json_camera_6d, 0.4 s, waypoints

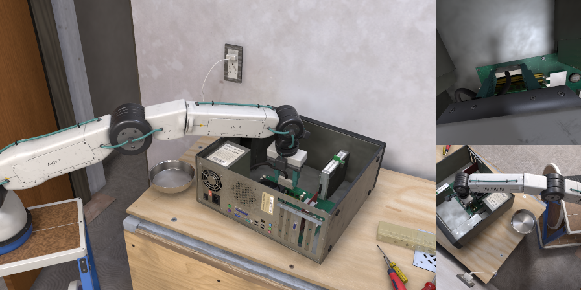R 217 108 1321, 9 76 64, 82 30 -49, 51. Camera 1725, 0 -84 -54
{"arm": {"position": [0.217, 0.108, 1.321], "rotation": [0.565, -0.569, 0.598, 0.820, 0.304, -0.485], "gripper": 0.051}}

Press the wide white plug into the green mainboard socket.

{"arm": {"position": [0.218, 0.116, 1.328], "rotation": [0.559, -0.570, 0.602, 0.824, 0.303, -0.478], "gripper": 0.041}}
